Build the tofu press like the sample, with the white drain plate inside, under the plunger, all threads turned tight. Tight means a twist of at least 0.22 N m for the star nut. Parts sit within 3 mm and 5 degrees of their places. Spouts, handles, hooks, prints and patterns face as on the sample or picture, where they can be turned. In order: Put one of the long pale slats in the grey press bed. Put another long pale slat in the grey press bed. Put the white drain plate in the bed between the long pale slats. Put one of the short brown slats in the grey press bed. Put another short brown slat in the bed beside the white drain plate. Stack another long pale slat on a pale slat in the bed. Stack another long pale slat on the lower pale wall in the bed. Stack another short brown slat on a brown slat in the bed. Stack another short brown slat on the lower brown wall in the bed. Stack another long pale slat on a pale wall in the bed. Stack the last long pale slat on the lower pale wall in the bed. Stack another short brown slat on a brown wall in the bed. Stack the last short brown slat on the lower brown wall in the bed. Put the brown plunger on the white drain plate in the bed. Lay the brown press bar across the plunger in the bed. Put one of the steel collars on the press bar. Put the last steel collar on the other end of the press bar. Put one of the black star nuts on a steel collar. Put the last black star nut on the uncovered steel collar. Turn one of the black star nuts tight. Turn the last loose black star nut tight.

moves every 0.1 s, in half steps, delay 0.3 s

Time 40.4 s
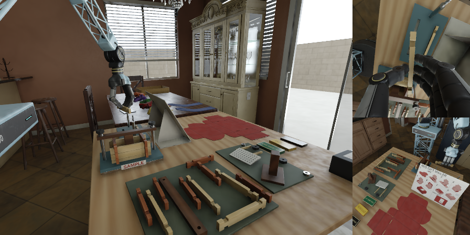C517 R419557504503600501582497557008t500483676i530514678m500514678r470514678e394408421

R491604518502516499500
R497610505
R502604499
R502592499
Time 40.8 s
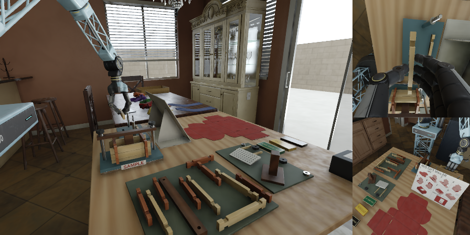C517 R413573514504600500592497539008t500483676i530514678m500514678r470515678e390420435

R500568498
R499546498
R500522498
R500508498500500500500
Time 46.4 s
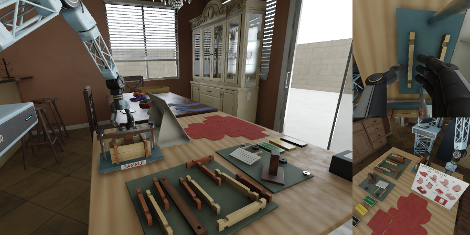C517 R414594514505600501592495540023t500476676i530522679m500522679r470522679e391432445

Rt500465494r500544481
Rt500482495r500520487
Rt500489496i500509492r500510492
Rt500494497r500510491
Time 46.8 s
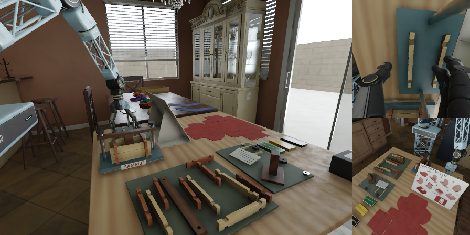C517 R414594514505600501592495540137t500421681i530609669m500581681r470607671e391432445

R500488498t500500498i500503497m500497499
R500470498t500505499m500493499r500505496
R500444500t500509500m500490500
R500422500t500510500m500490500
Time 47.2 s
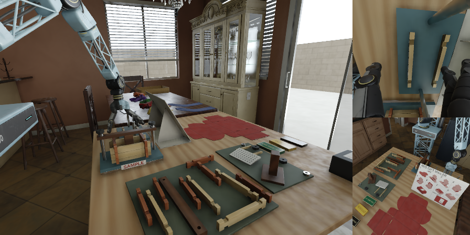C517 R414594514505600501592495540152t500409677i530623659m500590679r470620661e391432445

R500402500t500511500m500495500
R500390498t500504502i500498502m500490502r500498502
R500388492t500496500i500501500m500500499r500499500
R499392479498496500500t500497499m500498499
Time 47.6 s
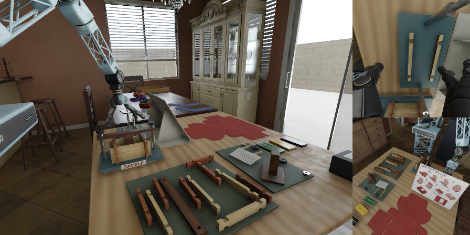C517 R414581514505600501592495540137t500418676i530624657m500579678r470625657e390422438

R503408455498488501500t500502499m500499499r500501499
R511432424496480501500t500505499
R523460401496476499500t500504500m500496501
R532478390496474499500t500512502i500499501m500481502r500501499
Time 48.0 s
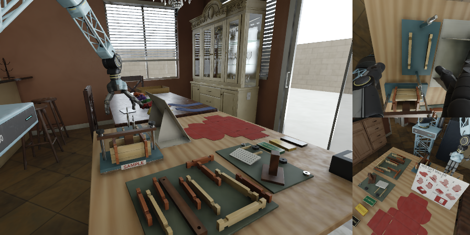C517 R414561512505600502591495540134t500418677i530625657m500575678r470621660e387412429

R537490392496472499500t500500499i500502498m500500499r500502498
R543498393496472499500t500501500i500502498m500499500
R549504395496474499500t500497499m500510499r500504496
R555508396494474499500i500503497
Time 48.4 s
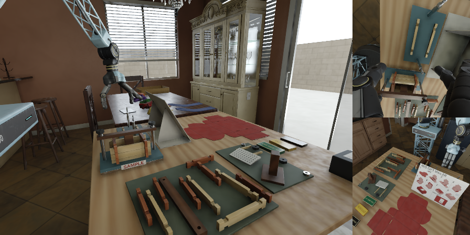C517 R417551494505600501584495554123t500424676i530623659m500570679r470622659e389401414

R562510402494474499500r500505496
R567510407496474499500
R572510411496474499500r500504497
R579510415497476497500r500501499
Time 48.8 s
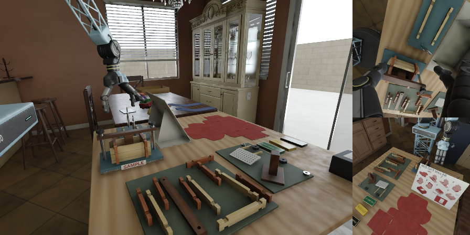C517 R429552470506600500570496572125t500424676i530623659m500572679r470621660e395394399

R584510422497476497500
R588508429497474497500r500499501
R595510435497474497500r500501499
R599510442497474497500
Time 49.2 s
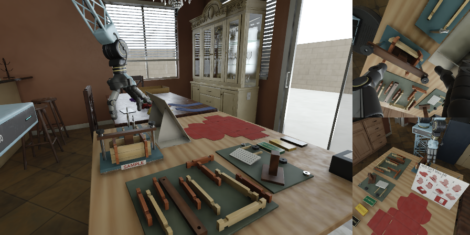C517 R444554452508600499555496583125t500425676i530623659m500573679r470625657e402393391

R603510450497474497500r500501499
R606510456499474498500
R608510463499474496500
R611510468499474496500r500502498
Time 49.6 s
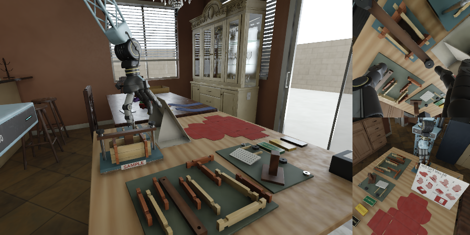C517 R461556441509600499540497591125t500425676i530623659m500573679r470624658e410394387

R612510474499474496500
R613510479499474496500
R614510483499474496500
R614510488499474496500
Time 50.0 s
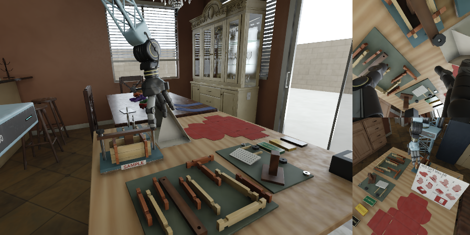C517 R486558432511599500520498598125t500424676i530623659m500573679r470623659e426400381

R615510492499474496500
R614512496499474496500
R612514497499474496500
R614518500501474496500
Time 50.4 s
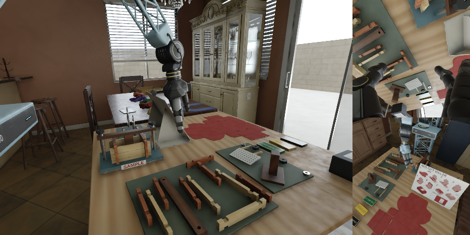C517 R506560430512599502503498600125t500424676i530623659m500573679r470623659e436406377

R613522502501474496500
R613526502501474494500
R608534505501474494500
R606542504501474494500
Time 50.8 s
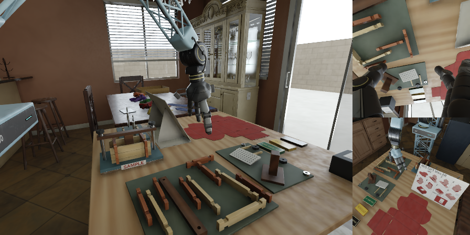C517 R530563429513599503484499599125t500424676i530623659m500573679r470623659e451418373

R599554506501474496500
R592568504501474496500
R573576506501476494500
R553582503501478494500
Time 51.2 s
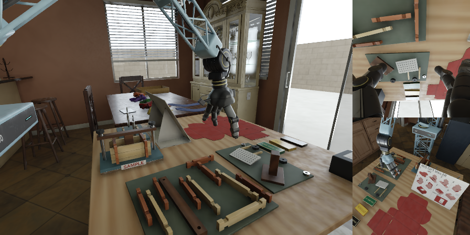C517 R555571430515599507464499593125t500424676i530623659m500573679r470623659e468439370

R532572504501482496500
R514556501
R504534501503496497500
R500514502
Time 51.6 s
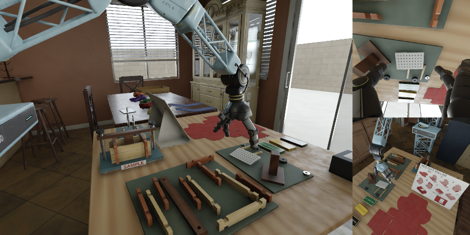C517 R569586430515598510448499586125t500424676i530623659m500573679r470623659e478457369

R500502500500500498500
hold
hold
R498500500
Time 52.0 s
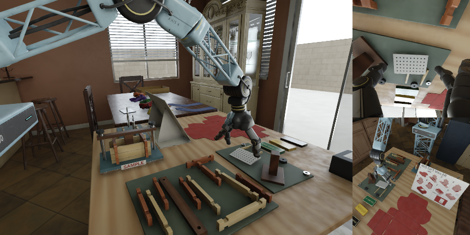C517 R570593431516598511446499584125t500424676i530623659m500573679r470623659e479460369

R502502500
R513512505
R524524510500498500500
R520542509
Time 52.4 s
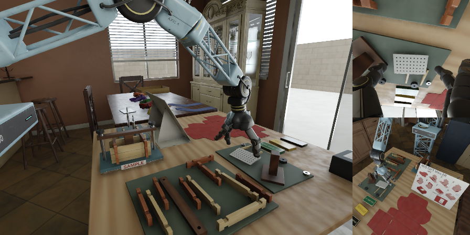C517 R570593431516598511446500584125t500424676i530623659m500573679r470623659e479460369

R511548505
R501542502
R500530500
R500514500
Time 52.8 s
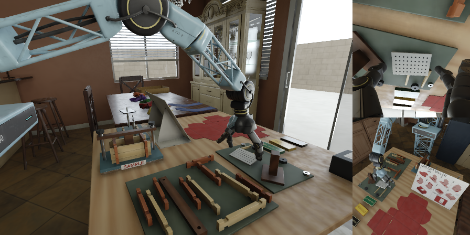C517 R574600432515598511445499584125t500424676i530623659m500573679r470623659e481469371

R500504500
hold
hold
Rt500504500i500502498m500498500r500502498
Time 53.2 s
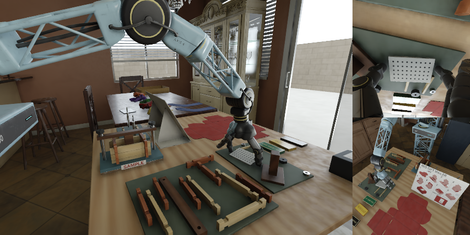C517 R574604432516598511445500584125t500424676i530623659m500573679r470623659e482471372

Rt500507500m500494500
Rt500510500m500491500
Rt500510500m500489500
Rt500499500m500499500r500502498
Rt500499501i500499500m500496501r500499501
Ri500496503r500496503
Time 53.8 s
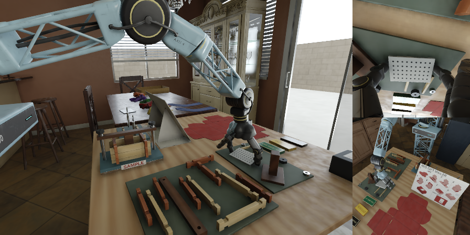C517 R574604432516598511445500584113t500431676i530622660m500567678r470622660e482471372

Rt500504500i500495504m500494500r500495504
Rt500505500i500498502r500495504
Rr500494504
Rt500505500i500501499m500494500r500495504
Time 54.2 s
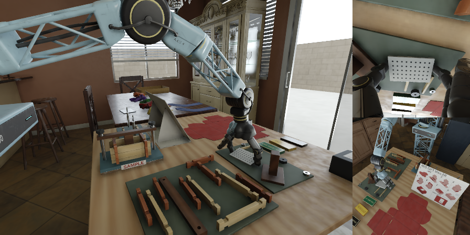C517 R574604432516598511445500584113t500429676i530615666m500566679r470618663e482471372

R500488500r500496503
R500470500r500496503
R500442500i500497502r500499500
R500418500
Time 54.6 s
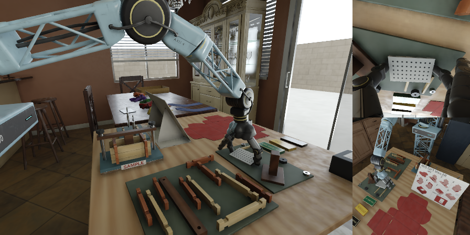C517 R574604432516598511445500584112t500431676i530614666m500566678r470613666e482471372

R499400498i500496503r500499500
R500388498i500497502r500496502
R493386494r500494503
R480390489500502502500
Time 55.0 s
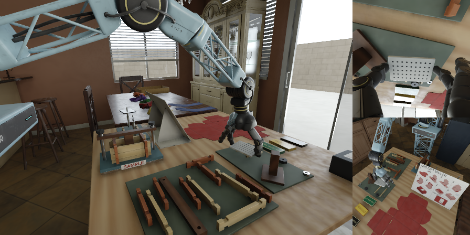C517 R574591433516598511445500584112t500431676i530612667m500566678r470611668e480464371

R456406479
R427430469497502503500i500499500
R406454464497502503500
R395470467497502503500i500498501
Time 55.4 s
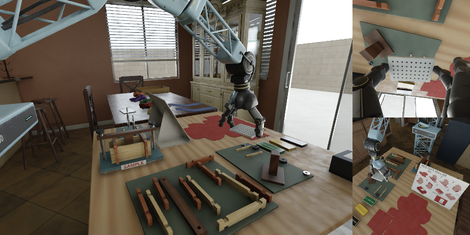C517 R570567430516598511446500584112t500431676i530609669m500566678r470605671e472445366

R387480472497502505500i500497502e445422474
R384488477497504505500
R385494483
R382496493499502504500
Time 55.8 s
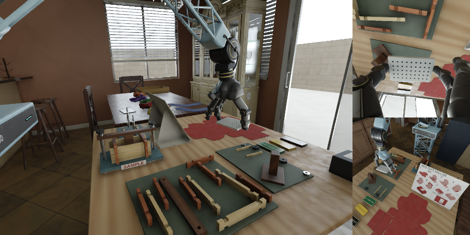C517 R549559424515598509447500585112t500431676i530607670m500566678r470605671e461426361

R382498501499502506500
R383498508499504506500
R385498514497504505500
R385498523
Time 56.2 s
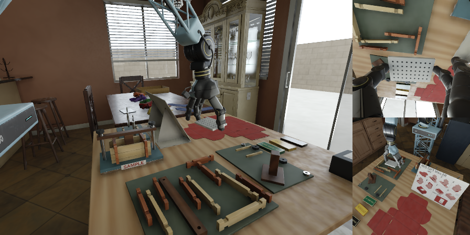C517 R525558422514599508449500586112t500431676i530605671m500566678r470605671e449413360

R388498534497502503500
R390498543499502506500
R394496552499502506500
R399496557499502504500
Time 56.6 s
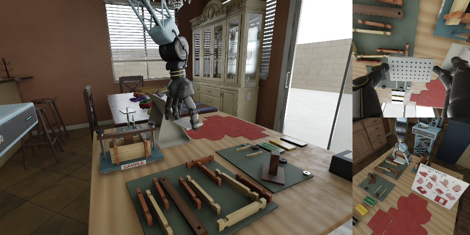C517 R505558425512599506451501587112t500431676i530605671m500566678r470605671e440406364

R401496564497504503500
R406496569
R413498575499502504500
R418498580499502504500
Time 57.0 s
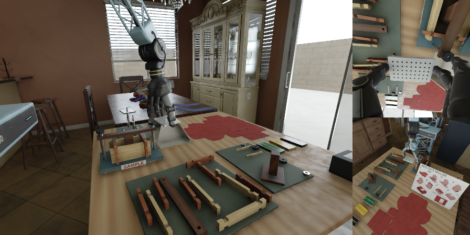C517 R481557437510599504453501588112t500431676i530605671m500566678r470605671e428400373

R420496587499502504500
R424496590499502504500
R427496593499502504500
R431498594499502504500
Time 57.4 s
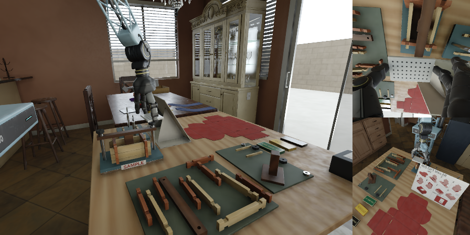C517 R463556453508600503454501589112t500431676i530605671m500566678r470605671e422399384

R432498596499502504500
R434496597499504504500
R438496598
R440498600501502504500
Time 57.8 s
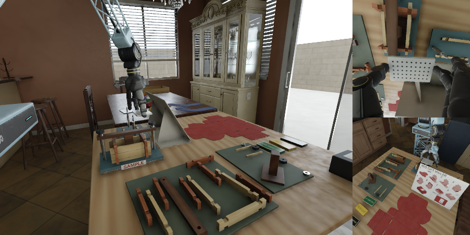C517 R449556473506600501456501590112t500431676i530605671m500566678r470605671e419403395

R442500601499502504500
R444502601
R442510601500502502500
R442520599501504502500
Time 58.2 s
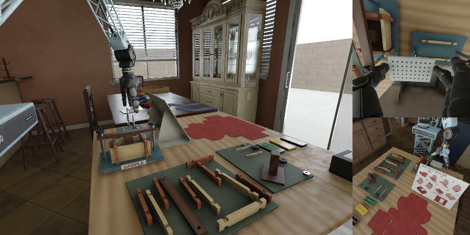C517 R436555493503600500458501591112t500431676i530605671m500566678r470605671e417408408

R454542585501504502500
R465570565501502502500
R480594540
R492610516
